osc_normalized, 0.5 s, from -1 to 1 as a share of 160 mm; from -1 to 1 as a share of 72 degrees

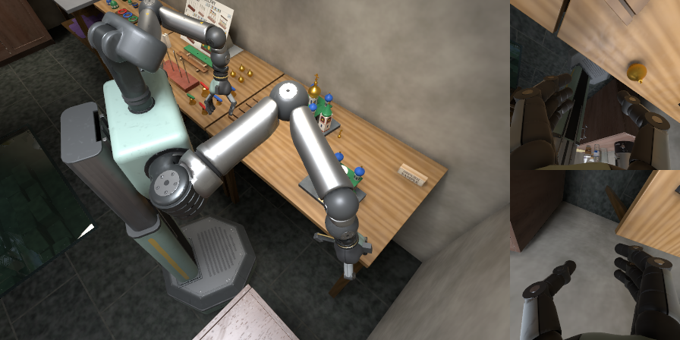R 468 -489 1003, 25 -23 -94, 67 74 0, 59, tips 0 -39 145, 23 38 146, 0 38 147, -23 38 147. L 312 311 973, -21 -21 -96, 81 -59 -5, 69, tips 0 44 145, 23 -43 146, 0 -42 147, -23 -43 147. Base. Camera 143 -630 1865, 17 54 -82, 93 -37 -5

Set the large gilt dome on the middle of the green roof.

[-0.003, -0.001, 0.001, 0.000, 0.000, 0.000, 0.06, 0.000, 0.000, 0.000, 0.000, 0.000, 0.000, 0.000, 0.000, 0.000, 0.000, 0.000, 0.000, -0.003, -0.001, 0.001, 0.000, 0.000, 0.000, -0.10, 0.000, 0.000, 0.000, 0.000, 0.000, 0.000, 0.000, 0.000, 0.000, 0.000, 0.000, 0.000, 0.520, -0.154, -0.149]
